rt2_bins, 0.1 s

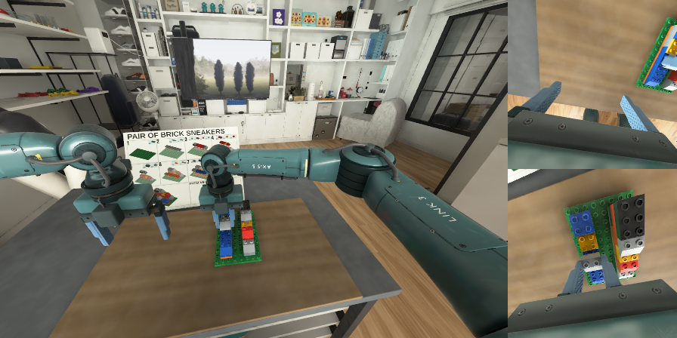R 483 16 71, 0 0 -100, -3 -100 0, 31. L 401 200 151, 0 0 -100, -3 -100 0, 110. Base. Camera 119 -14 462, 85 -13 -50, -15 -99 0

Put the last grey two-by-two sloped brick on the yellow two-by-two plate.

0 128 128 128 128 128 128 254 128 128 128 128 128 128 0 128 128 128
